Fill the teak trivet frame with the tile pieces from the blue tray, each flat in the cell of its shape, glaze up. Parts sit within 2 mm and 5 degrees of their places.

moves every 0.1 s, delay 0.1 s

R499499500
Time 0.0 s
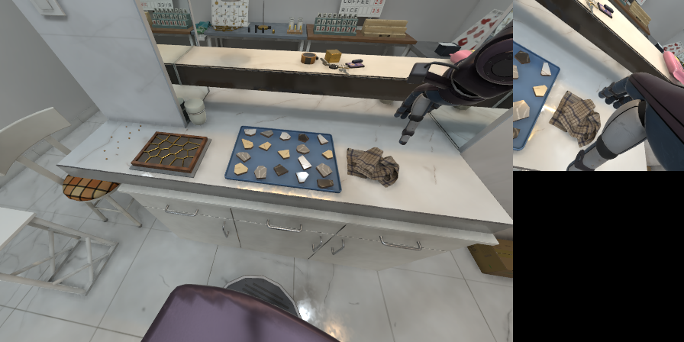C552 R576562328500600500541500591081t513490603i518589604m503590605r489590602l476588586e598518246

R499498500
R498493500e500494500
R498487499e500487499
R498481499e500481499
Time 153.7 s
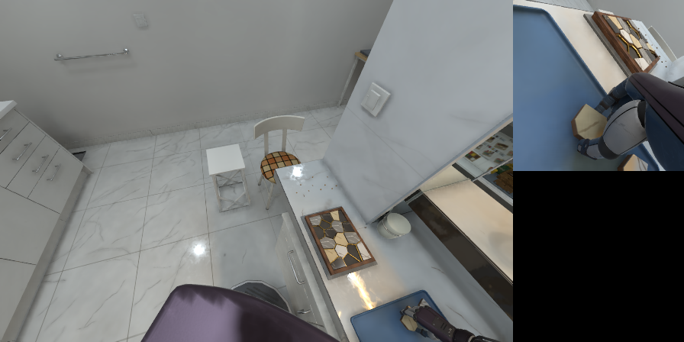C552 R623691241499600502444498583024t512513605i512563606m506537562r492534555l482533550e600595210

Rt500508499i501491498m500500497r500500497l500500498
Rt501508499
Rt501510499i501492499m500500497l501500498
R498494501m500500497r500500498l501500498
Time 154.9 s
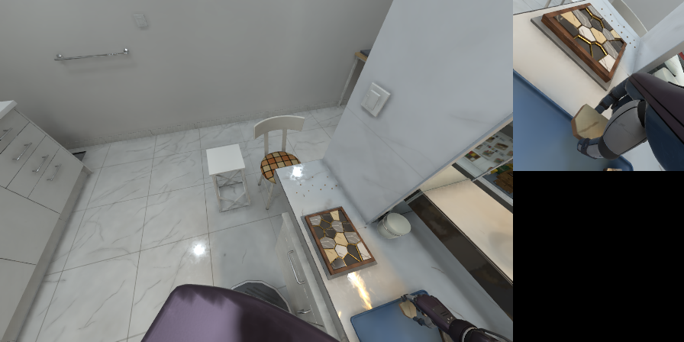C552 R617678251500600502479498598023t513514605i513562606m506537555r492534549l482534545e605579200

R482500530500534500500
R482500529500533500500r500501499l500500499e481530483
R483500527500534500500
R485499529500535499500
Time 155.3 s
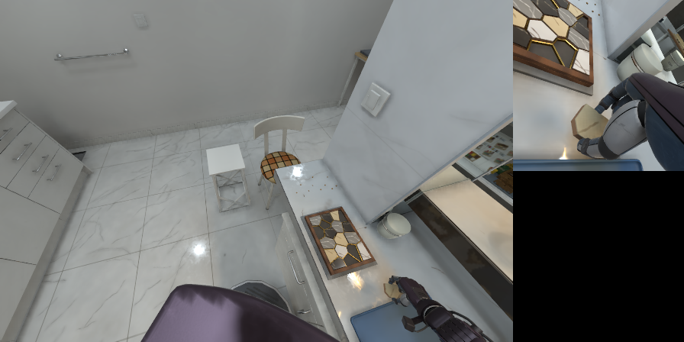C552 R610679263500600502527498596023t513514605i513562606m506538554r492535549l482534544e601585194

R485500529500535499500
R484500530500535499500
R484500530500535499500
R483500531500535499500
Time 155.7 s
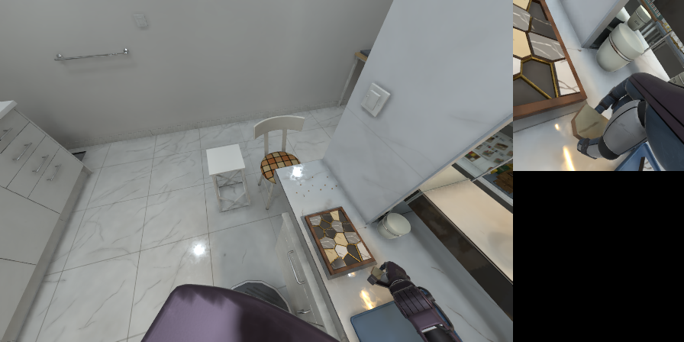C552 R604678274501600501570499572023t513514605i513562606m506538554r492536548l482534544e589603194

R483500532500534499500e465542539
R483502532500534499500e465536546
R484504532500533499500e459532550
R485506528500529499500e439532549
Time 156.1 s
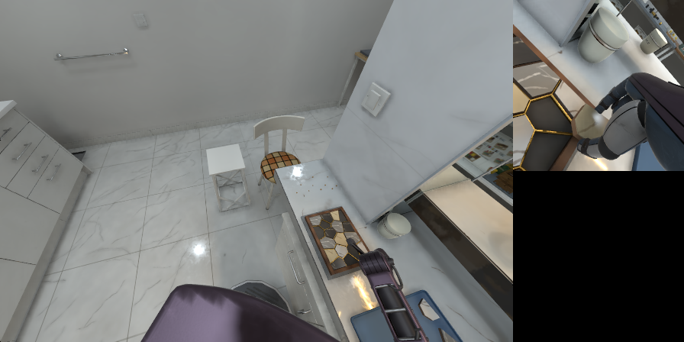C552 R598679286501600501595499530023t513514605i513562606m506538554r492536548l482534544e575620209

R487507522500523499500e433526545
R489508514499516499500e449515535
R493506509499510499500e472506524
R497504505500505499500
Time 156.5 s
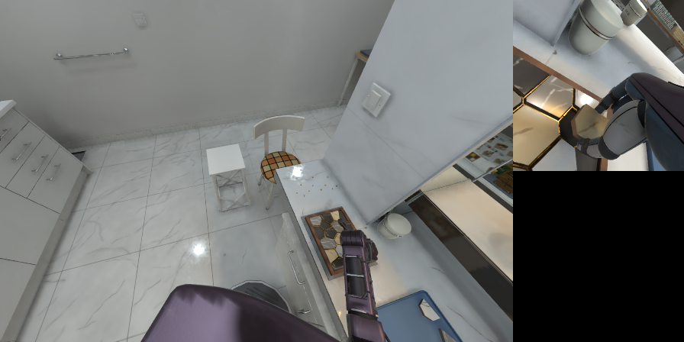C552 R594682293501600500600499501023t513514605i513562606m506538554r492536548l482534544e553630226

R499501503500502499500
hold
hold
hold
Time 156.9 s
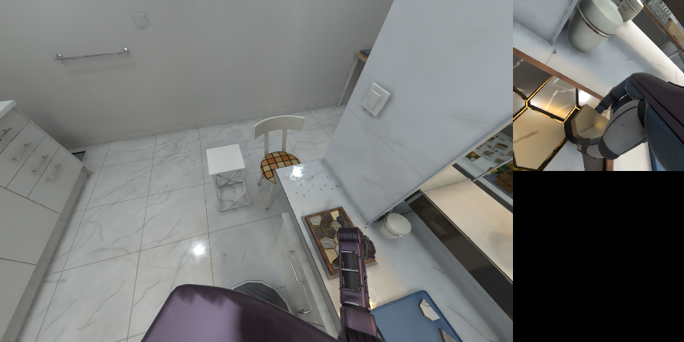C552 R593682294502600500600498497023t513514605i513562606m506538554r492536548l482534544e550631229

hold
hold
R499500499
hold
hold
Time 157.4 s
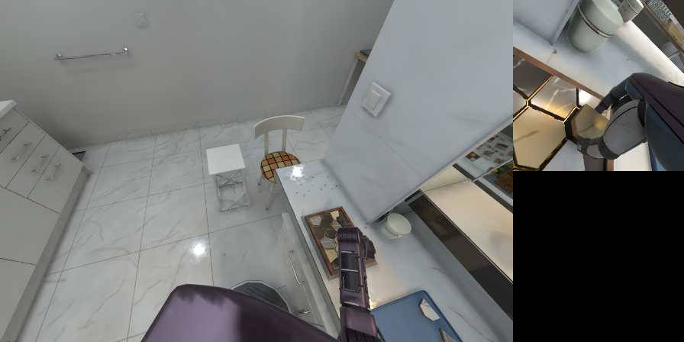C552 R593682294502600500600498497023t513514605i513562606m506538554r492536548l482534544e550631229

hold
R500502501500499500500
R501504502
R501505502500499500500
R500504501
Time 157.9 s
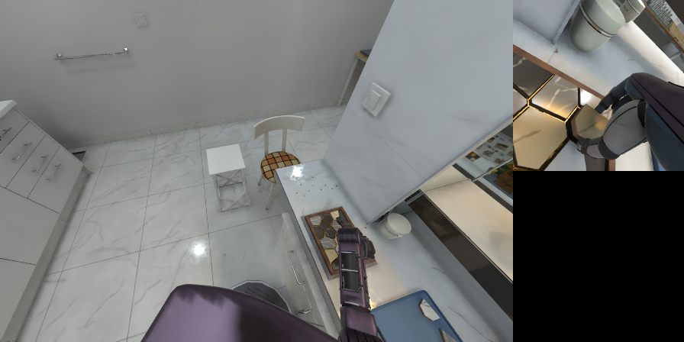C552 R594683294502600500600498498023t513514605i513562606m506538554r492536548l482534544e550631229

R499503500
Rt500506499i500493499
R498501500t500502500i500498500
Rt500499500i500501500
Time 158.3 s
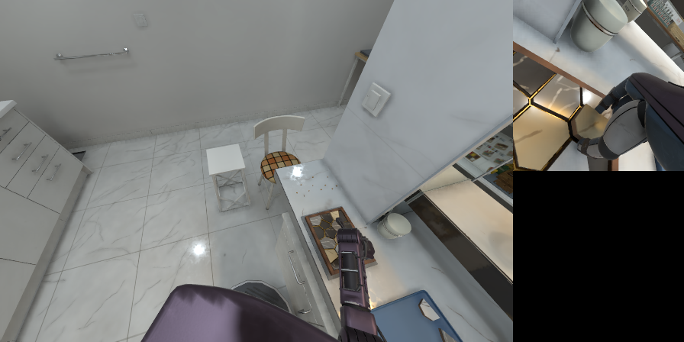C552 R594685295502600500600498499023t513514605i512562606m506538554r492536548l482534544e550631230

Rt500496500i501503500
R499501500t500494500i500505500
Rt500494500i500506500m500499504r500498502l500499502
Rt500494500i500504500m500499506r500498503l500499504
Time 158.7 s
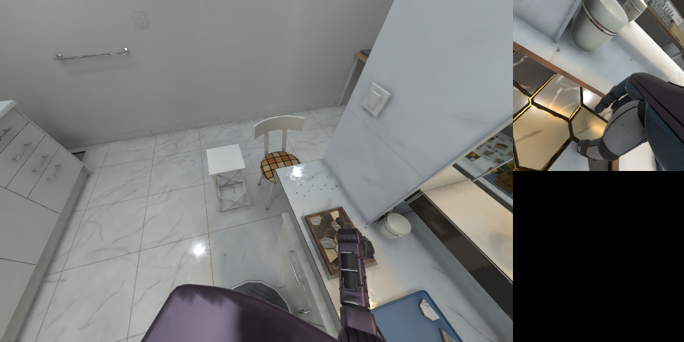C552 R594685295501600500600499499028t513512605i513566606m506538554r492536548l482534544e550631230

Rt500495500m500499506r500499506
Rm500500504
Rr500500503l501500501
R499500500r500500502l501500501
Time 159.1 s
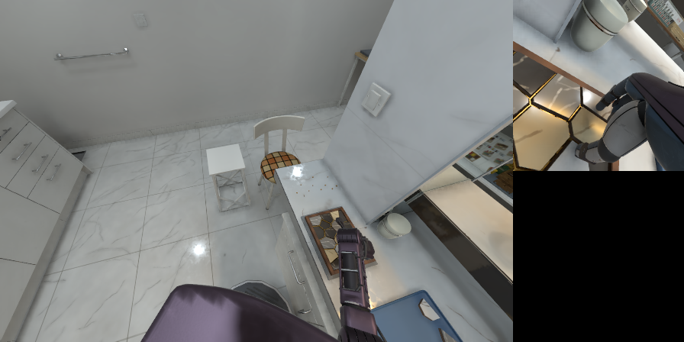C552 R594685295501600500600499499033t513508605i513569606m506537561r492534554l482533548e550631230

R499495500m500500501l500500501
R500490499t500499500l500500502
R506487494500499499500t500506500i500495500m499500500r500500499l500500501
R513488487500498499500t500509499i500493499m500500497r500500497l500500498
R522490478500497500500t500503500i500498500m500500501r500500501l500500501
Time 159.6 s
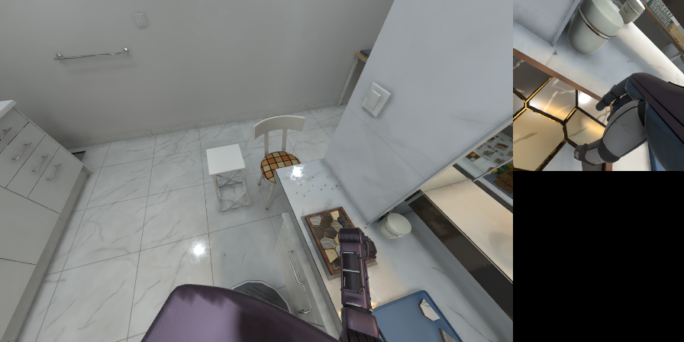C552 R595681293502600500600498499033t513507605i513568606m505536562r492534555l482533549e551631228

R530493471500496500500t500499500i500504500m500500501r500500501e506499476
R537496463500495500500l500500501e501499474
R542499457500494500500l500500501e509496468
R546499454500494500500
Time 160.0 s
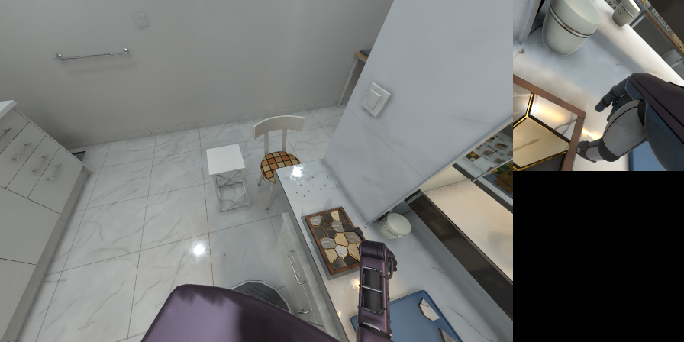C552 R605679284502600500600498504028t513511604i513567606m505536562r492534555l482533550e553630219

R548500453500494499500
R547503454500494499500
R545507456500494500500
R539510461500495500500
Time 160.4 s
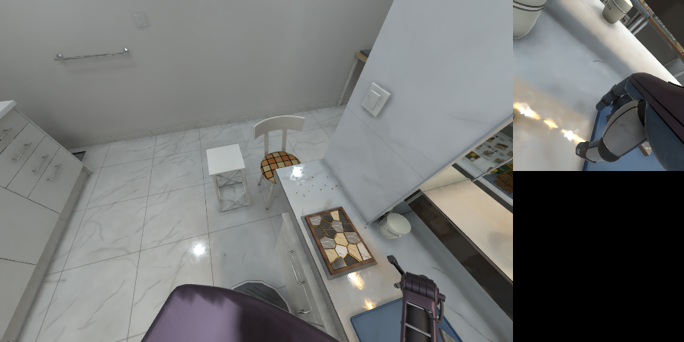C552 R626679263502600500599498514030t513510604i513569606m505537562r492534555l482533550e563626205

R531513468500496499500
R521512479500497499500
R513509487500498500500
R506505495
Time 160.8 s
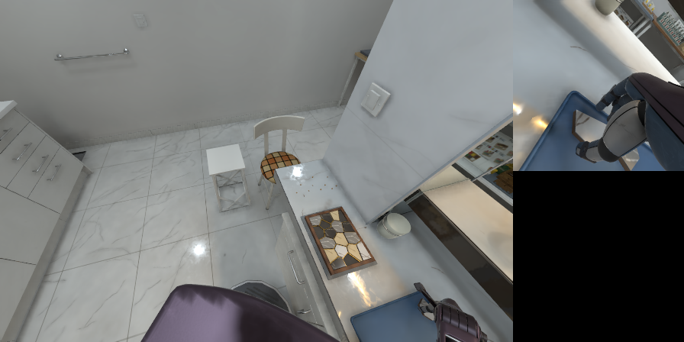C552 R640684250502600500598498520031t513510604i513569606m505537562r492534555l482533550e570620199

hold
R499500500
hold
hold
R499505501
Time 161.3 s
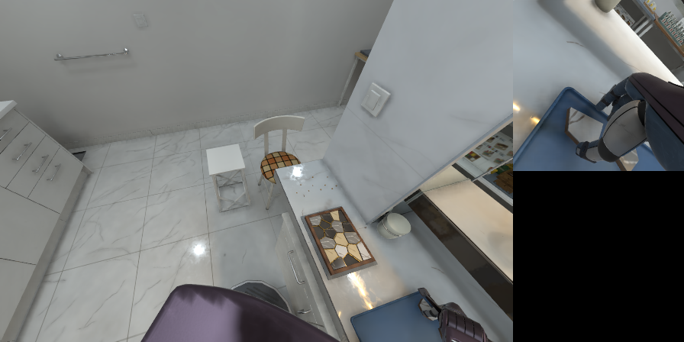C552 R642686248502600500598498521031t513510604i513569606m505537562r492534555l482533550e572620198

R499510501500499499500
R499511501
R499509501t500506500i500495500
R499506501
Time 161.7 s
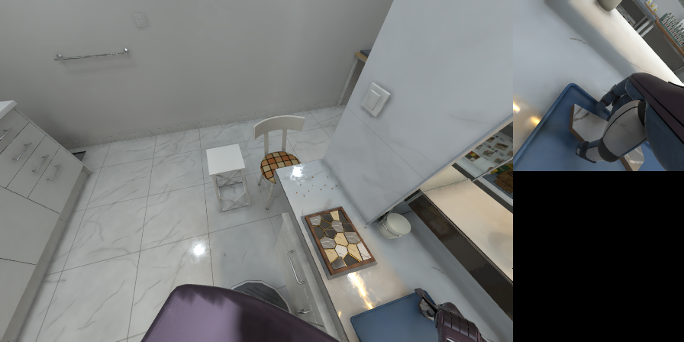C552 R642688248502600500598498522031t513510604i513569606m505537562r492534555l482533550e571620200

R499504500
Rt500504500i500494500
Rt500504500i500494500
Rt500504500i500497500
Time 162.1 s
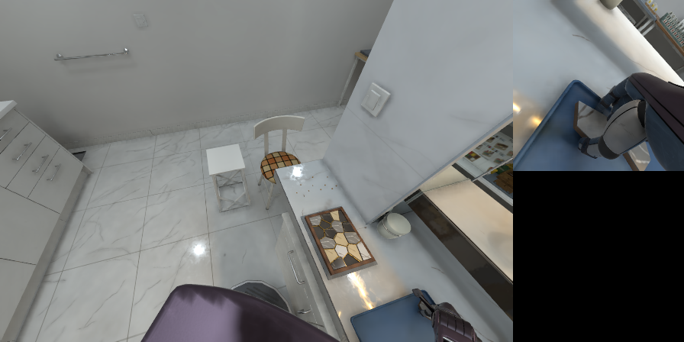C552 R642691248503600501598497522022t513515605i513564606m505537562r492534555l482533550e571621201

Rt500502499i500496499
Rt501507498i501492498m500500498r500500498l501500498
Rm500500497
Rt501508499i501492499r500500497
R500498501t500508499m500500497l501500498
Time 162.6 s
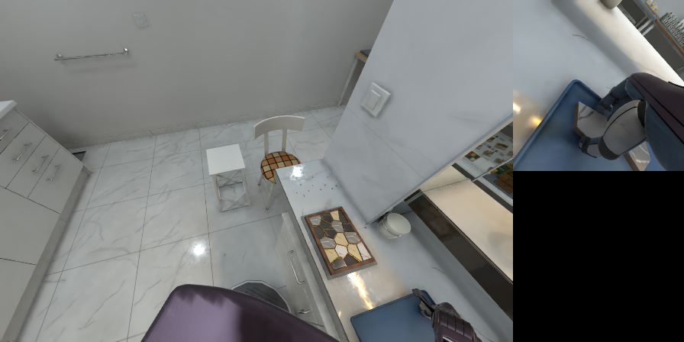C552 R642691248503600500598497522020t513516604i513561605m505537561r492534554l482533549e571621201

R500494501m500500497r500500498
R499488502500499500500r500500498l500500498
R496479505500495500500
R493472511500490500500m500500497r500500498l500500498e510488482
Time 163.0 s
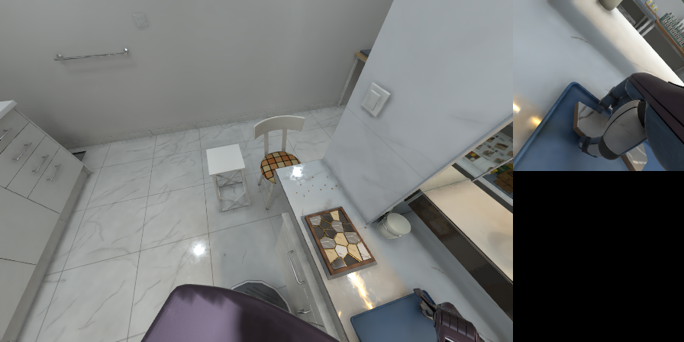C552 R642689248502600500597497522020t513516604i513561606m505537557r492534552l483533547e571620200

R489475518500483500500
R485483523500478500500
R481490529500472501500
R477496533500467501500t501508499m500501500r500501499l500501499
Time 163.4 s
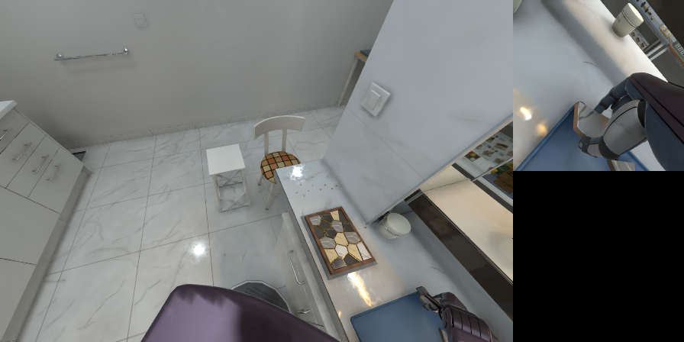C552 R638679255503600501590497543020t513516604i513561606m505537554r492533550l482533545e575615194

R474498535500465500500
R473499534500465500500
R471499533501464501500
R470500531501465501500r499501499l500501499
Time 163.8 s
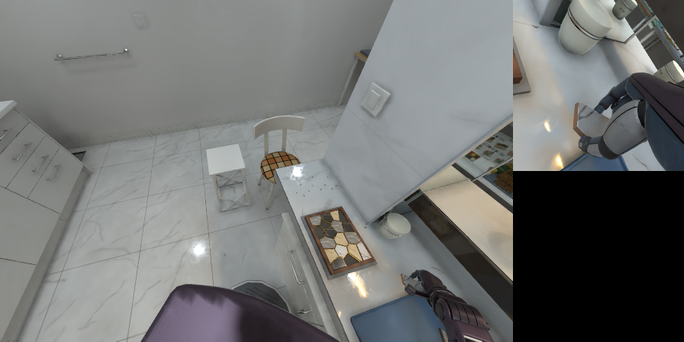C552 R628678268502600501561498579020t513517604i513562606m505538554r492534549l482534544e585608194

R470500529500465500500
R469499528500465500500
R469498527500465500500
R468498527501465501500
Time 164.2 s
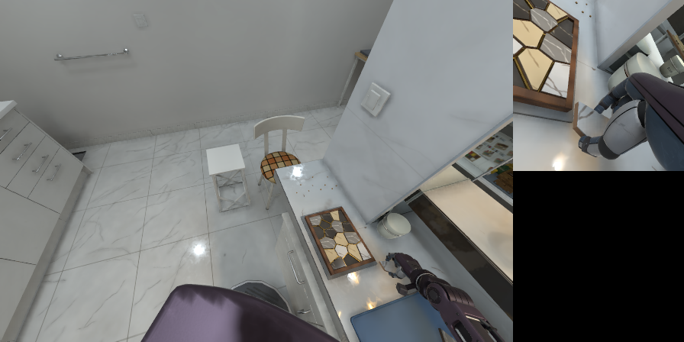C552 R615679280501600501515498599020t513517604i513562606m505538554r491535548l482535543e595600203

R466498527501465501500
R465498527501465501500
R464499525500465500500
R464499524500465500500
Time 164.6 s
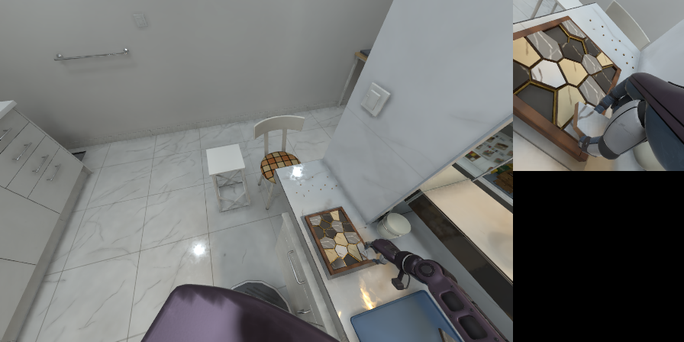C552 R602678291499600502467498594020t513517604i513562606m505538554r491535548l482535543e595603214

R464499523500464500500
R464499523500465500500
R463499522500465500500
R463500521500466500500
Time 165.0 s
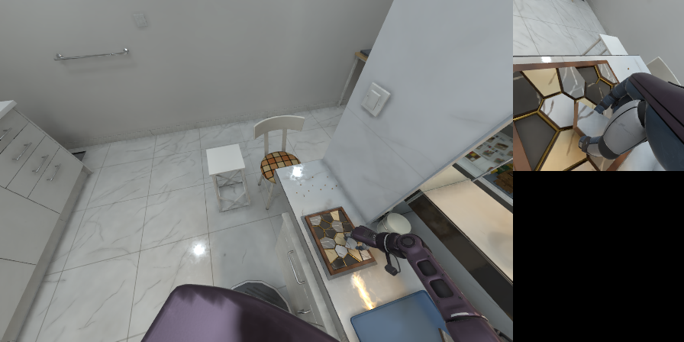C552 R587678300498600502425498566020t513517604i513562606m505538554r491535548l482535543e592607229

R463501520500466500500
R463503519500466500500
R467505516500470500500e479495546
R474507512500477500500e481492540
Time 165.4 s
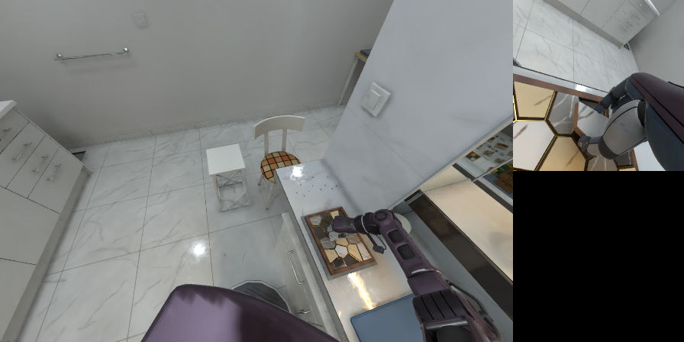C552 R572679308497600501403497522020t513517604i513562606m505538554r491535548l482535543e584608248

R483507508500484499500e484493530
R488505505500490499500e487496520
R493502502500495499500e493498510
Re499500504
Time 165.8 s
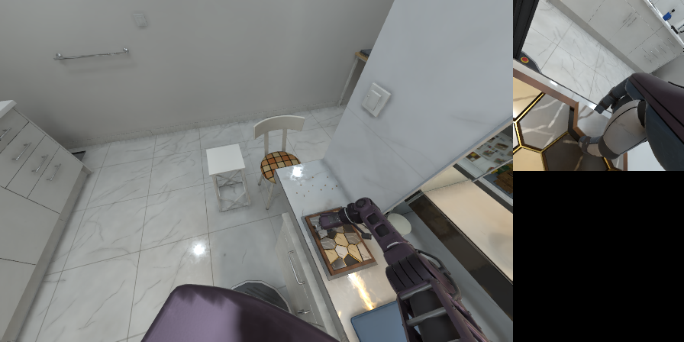C552 R565682312497600500400497498020t513517604i513562606m505538554r491535548l482535543e577606260

R499500500500500500500
hold
R499499500
R499500499
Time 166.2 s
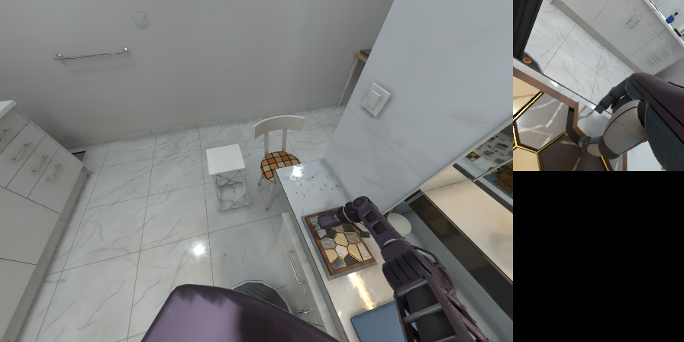C552 R564683313498600500400498495020t513517604i513562606m505538554r491535548l482535543e576606262

R500503498
R500504498500499500500
R499503499
R499502500
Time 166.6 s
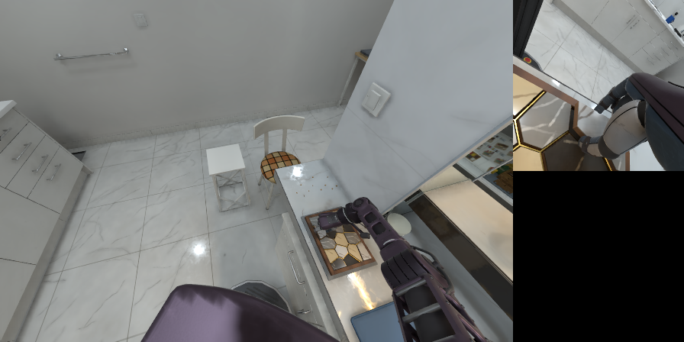C552 R565684312497600500400497495020t513517604i513562606m505538554r491535548l482535543e576606262

R499502500
R499501500t500504499i500496499
Rt501500500i500499500
R499500500t500498500i500502500
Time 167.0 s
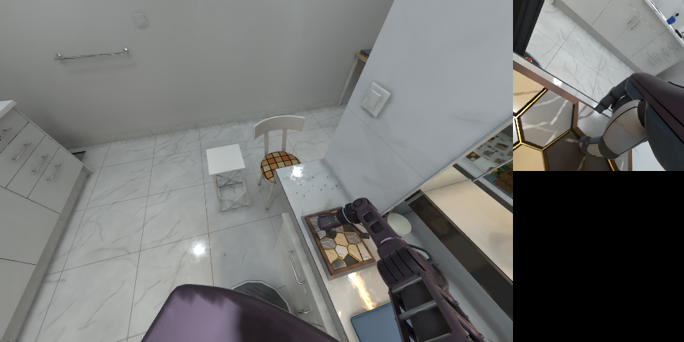C552 R565685312497600500400497494021t513517604i513562606m505538554r491535548l482535543e574606263

Rt500496500i500504500
Rt499495500i500504500
Ri500503500
Rt500497500
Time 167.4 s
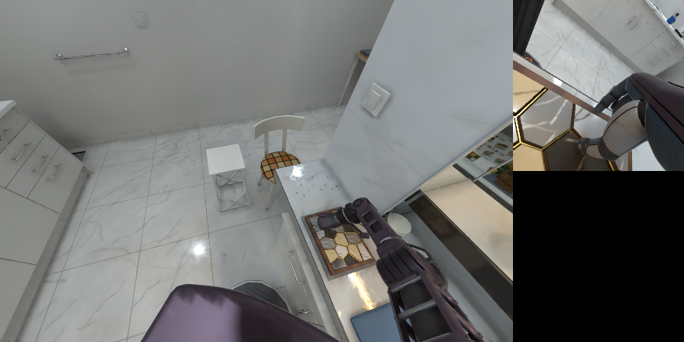C552 R565685312497600500400497494024t513514604i513565606m505538554r491535548l482535543e574606264

Rt500497500
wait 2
R499497500
R499492500
R502488496500502500500i500502500m500499504r500499503l500500502
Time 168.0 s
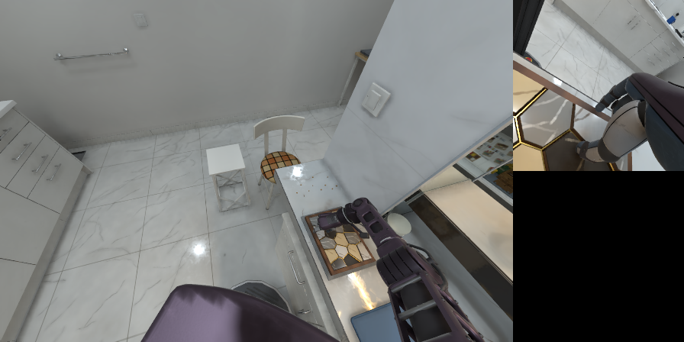C552 R565685312498600500400498494029t513510604i513567606m505538554r491535548l482535543e575606263

R508486488501506500500t500501500m500499506l500498504
R515488479502511499500m500499506l500499503
R522490471504516499500m500500504r500500502l501498503
R528493462506522498500l501499502
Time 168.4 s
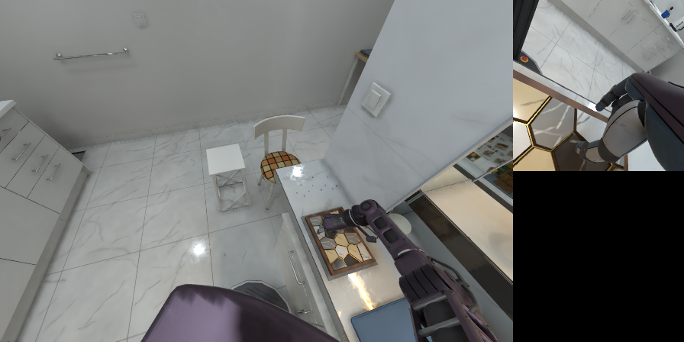C552 R568679308498600501400498503030t513510604i513568606m505536560r491534551l482534547e584606252

R534496454507528496500r500500502l501499502
R536497449508532493500m500500501e528479421
R535497447508535491500r500500502l500500501
R533497449507534490500l500500501
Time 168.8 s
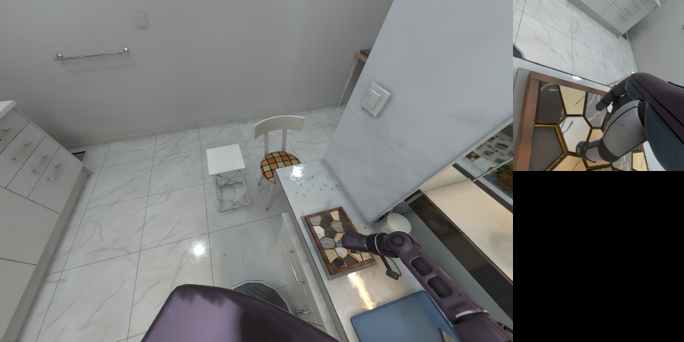C552 R580678294505599509406502534030t513511604i513569606m505537561r491534553l482532548e597601223

R529497454506531490500r500500502
R526497458504529490500e503476457
R523498460503527491500e494486458
R521498461502526492500e485497457
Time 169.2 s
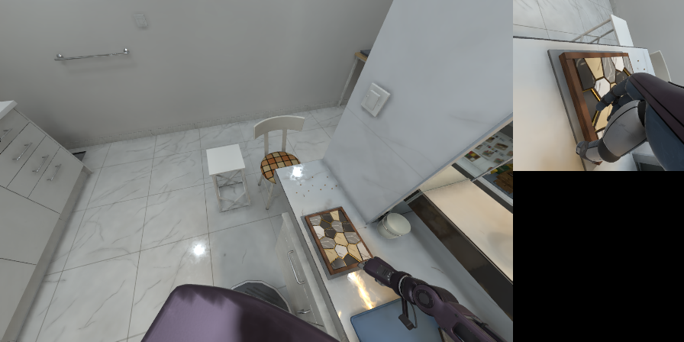C552 R596676271527596510436510576029t513511604i513569606m505536562r491534555l482532550e601589200

R522499460502526492500e476504455
R527500453500527491500e467509452
R531500447499528491500e461510453
R532500441499528493500e461506457
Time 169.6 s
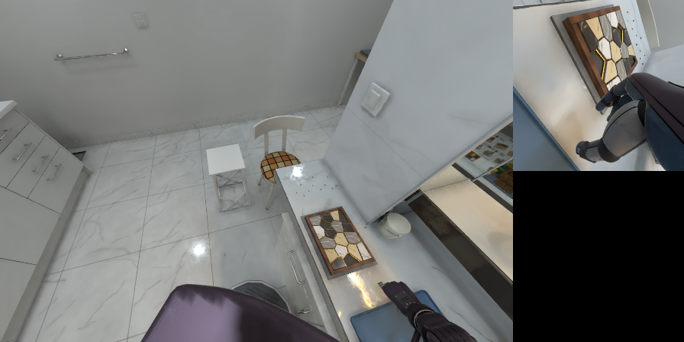C552 R606675254539592501469512594029t513511604i513569606m505536562r491534555l482532550e593589182

R530501440500526495500e464502464
R529502440501524497500
R528503440501521499500
R526504440503519500500
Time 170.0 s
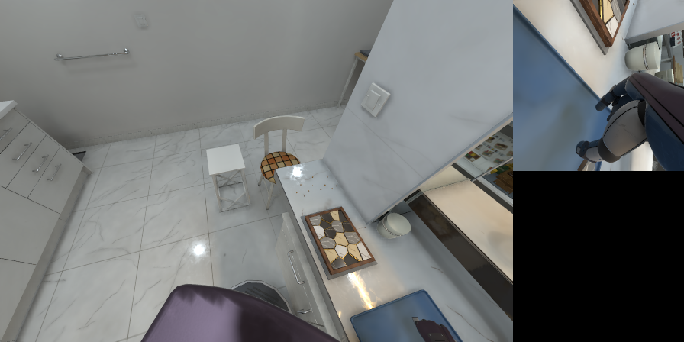C552 R619675230542590487505512599029t513511604i513569606m505536562r491534555l482532550e579589167

R524504438504517501500
R523504438505515501500
R522503439505515502500
R520503439506515501500
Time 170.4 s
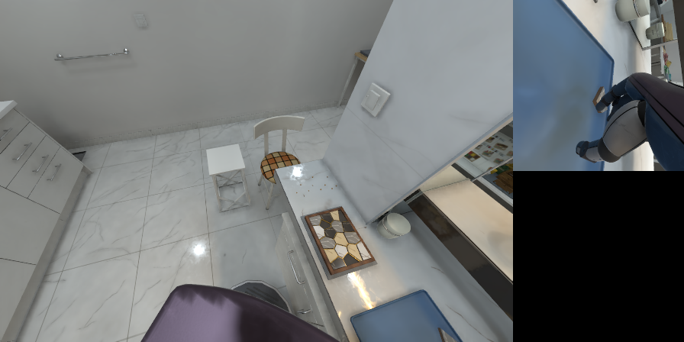C552 R628676208538591483525508596029t513511604i513569606m505536562r491534555l482532550e575584161

R518504439505515500500
R516507439504517500500
R514510442503517499500
R511514452501516498500
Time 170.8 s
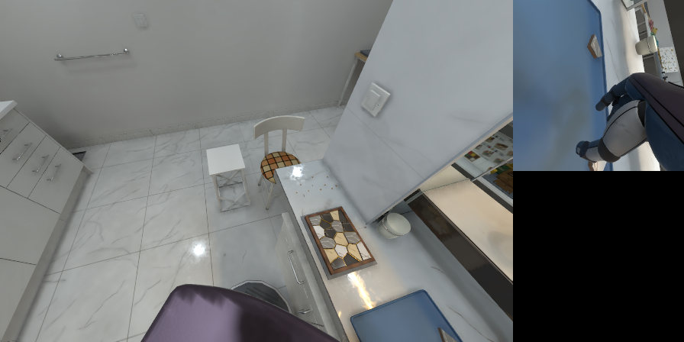C552 R636678182532593483545500589029t513511604i513569606m505536562r491534555l482532550e576582161

R508515463499514498500
R505513476499510499500
R502509487499506499500
R500505496
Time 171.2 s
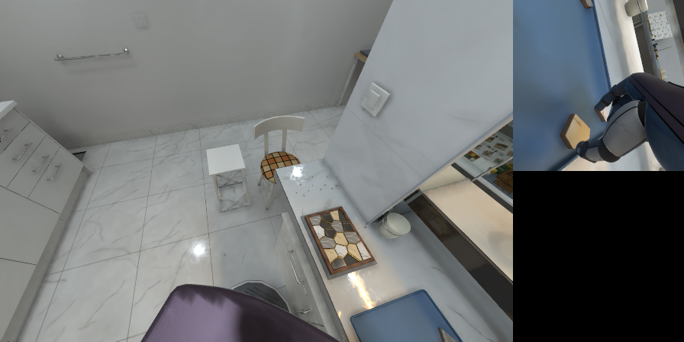C552 R640684162530593479564497577029t513511604i513569606m505536562r491534555l482532550e576591166

R499501500
hold
hold
hold
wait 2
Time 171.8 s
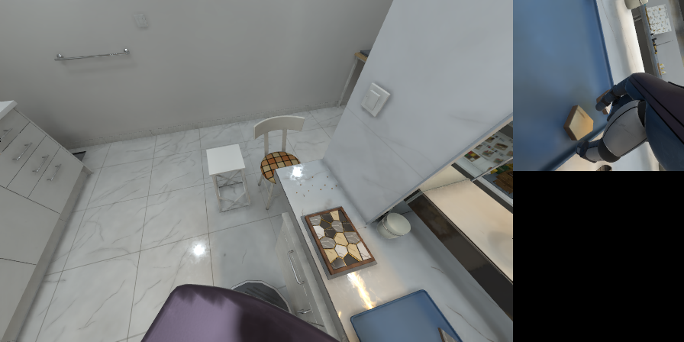C552 R641686160530593477566498575029t513511604i513569606m505536562r491534555l482532550e576593167

R499499503
hold
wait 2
R499504501
R499509502
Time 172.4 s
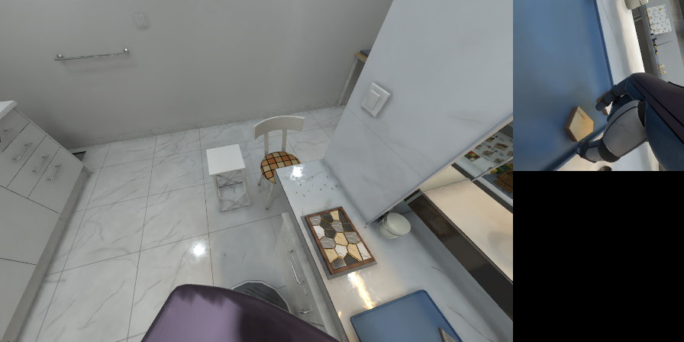C552 R641686161530593477566498575029t513511604i513569606m505536562r491534555l482532550e576593167

R499511502
R499509502t500505501i500495500
R499505502
R499502502t500505500
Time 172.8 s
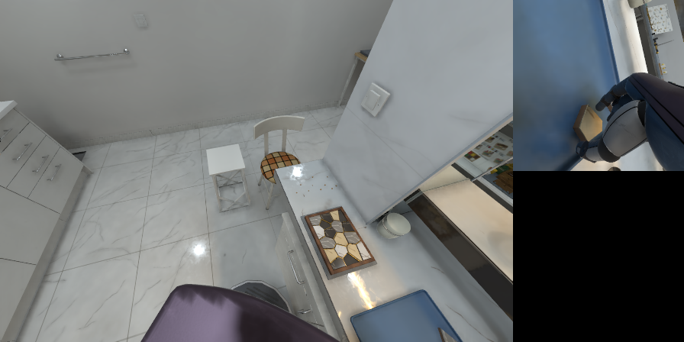C552 R641690161530593477565497576028t513511604i513568606m505536562r491534555l482532550e576599172

Rt500505500i500494500
Rt500505500i500494500
Ri500494500
Rt500502499i500497499
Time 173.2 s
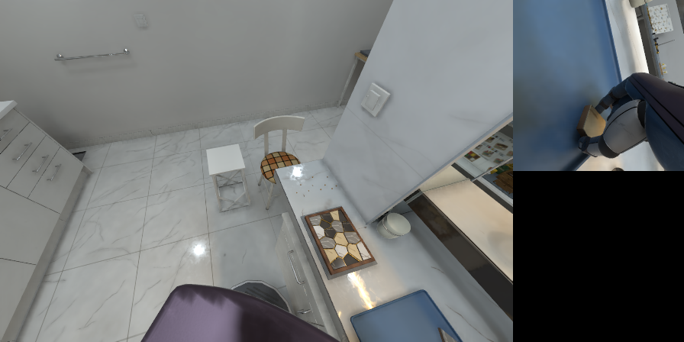C552 R641691161530593477566498575021t513516605i513563606m505536562r491534555l482532550e577600174

Rt501507498i501493498m500500499r500500499l500501499
Rt501508498i501492498m500500497r500500497l501500498
Rt500508499i500493499
Rt500505499i500495499m500500497l501500498
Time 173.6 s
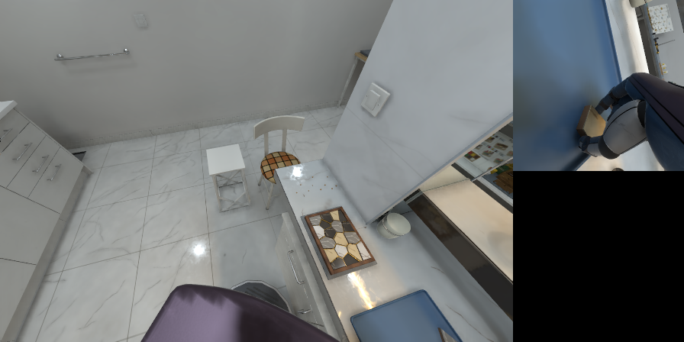C552 R641691161530593477566498575019t513517604i513561605m505537561r491534554l482533549e577600174

R499494501m500500497r500500498
R499487503r500501498
R501475510l500501499
R503467520
